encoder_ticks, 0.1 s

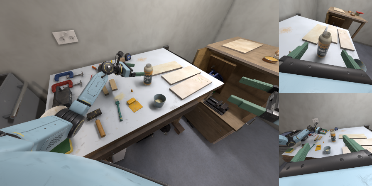R joints 8 27 19 126 -85 71 -38, 410 -219 305, 51 86 -7, 86 -51 4, 110. L joints 31 22 -11 85 -115 52 -38, 634 198 163, 72 -60 -35, -64 -77 -1, 110. Torso joints 374. Camera 98 23 527, 66 20 -72, 29 -96 0
2135,2354,2260,3486,1086,2857,1614,110,2400,2302,1920,3016,734,2636,1620,110,374

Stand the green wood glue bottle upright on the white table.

done
